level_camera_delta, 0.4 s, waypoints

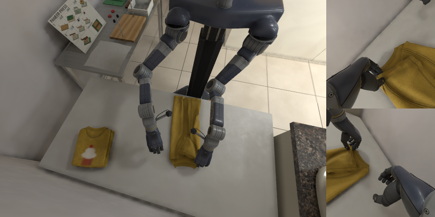R -47 826 192, 0 100 0, 27 0 -96, 44, tips 15 17 124, 21 76 125, 4 77 125, -13 77 122, -27 79 109. L 176 913 121, 0 100 0, 45 0 90, 0, tips 15 -42 123, 21 -56 125, 4 -55 124, -12 -51 122, -28 -53 109. Base. Camera 943, -2 90 44, 100 3 0

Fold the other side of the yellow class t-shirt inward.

R511507491t500500500i500500500m500499500r500500500l500500500 L499502498500500500509t500508501i500496500m500494501r500491500l500492500 B500500500
